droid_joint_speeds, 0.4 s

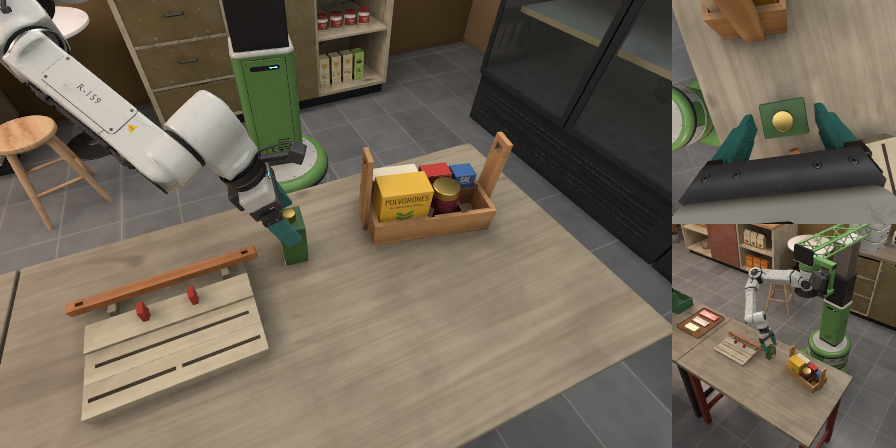R joints 72 86 -119 112 -85 51 -58, 670 -23 100, -1 38 -93, 100 4 0, 82. Torso joints 498. Base. Camera 1107 -31 571, -64 15 -75, 23 97 -1

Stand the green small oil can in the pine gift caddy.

[-0.01, 0.00, 0.00, -0.01, 0.00, 0.00, 0.00, 0.48, 0.000, 0.000, 0.000, 0.000]
